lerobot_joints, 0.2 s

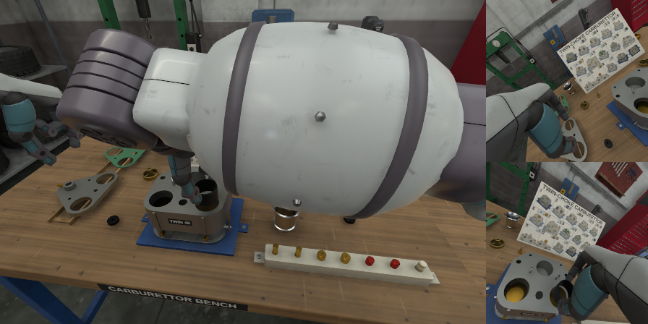R joints 133 33 -86 119 62 -102 98, 694 -17 994, 3 -1 -100, 96 -28 3, 24, tips 21 27 153, 22 88 154, 9 55 79. L joints 126 65 -69 120 71 -85 51, 703 281 1045, 1 0 -100, -100 2 -1, 23, tips 21 -28 153, 23 -88 154, 9 -54 93. Torso joints 302. Camera 385 -147 1284, 80 14 -59, 16 -99 -1
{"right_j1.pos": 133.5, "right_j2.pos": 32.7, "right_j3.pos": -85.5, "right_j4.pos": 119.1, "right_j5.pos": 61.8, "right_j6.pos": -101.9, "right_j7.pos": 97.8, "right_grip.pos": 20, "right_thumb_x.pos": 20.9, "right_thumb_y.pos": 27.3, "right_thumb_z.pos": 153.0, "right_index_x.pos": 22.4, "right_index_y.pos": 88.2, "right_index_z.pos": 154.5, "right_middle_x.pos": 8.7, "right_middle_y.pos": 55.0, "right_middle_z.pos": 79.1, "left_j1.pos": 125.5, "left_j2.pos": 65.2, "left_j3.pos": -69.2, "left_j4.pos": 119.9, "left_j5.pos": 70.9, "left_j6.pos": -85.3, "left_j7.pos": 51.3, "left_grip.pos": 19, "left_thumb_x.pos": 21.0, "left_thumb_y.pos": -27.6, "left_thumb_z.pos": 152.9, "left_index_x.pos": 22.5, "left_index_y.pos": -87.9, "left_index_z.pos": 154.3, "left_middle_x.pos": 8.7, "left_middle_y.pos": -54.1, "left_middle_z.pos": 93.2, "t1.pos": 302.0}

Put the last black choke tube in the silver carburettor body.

{"right_j1.pos": 133.3, "right_j2.pos": 32.8, "right_j3.pos": -85.9, "right_j4.pos": 119.2, "right_j5.pos": 61.8, "right_j6.pos": -101.3, "right_j7.pos": 98.1, "right_grip.pos": 7, "right_thumb_x.pos": 23.4, "right_thumb_y.pos": 50.2, "right_thumb_z.pos": 147.9, "right_index_x.pos": 25.7, "right_index_y.pos": 66.0, "right_index_z.pos": 149.3, "right_middle_x.pos": 8.7, "right_middle_y.pos": 55.0, "right_middle_z.pos": 79.1, "left_j1.pos": 125.3, "left_j2.pos": 65.3, "left_j3.pos": -69.4, "left_j4.pos": 120.0, "left_j5.pos": 70.7, "left_j6.pos": -85.1, "left_j7.pos": 51.3, "left_grip.pos": 19, "left_thumb_x.pos": 20.9, "left_thumb_y.pos": -27.5, "left_thumb_z.pos": 152.9, "left_index_x.pos": 22.5, "left_index_y.pos": -88.0, "left_index_z.pos": 154.3, "left_middle_x.pos": 8.7, "left_middle_y.pos": -54.2, "left_middle_z.pos": 92.8, "t1.pos": 304.3}
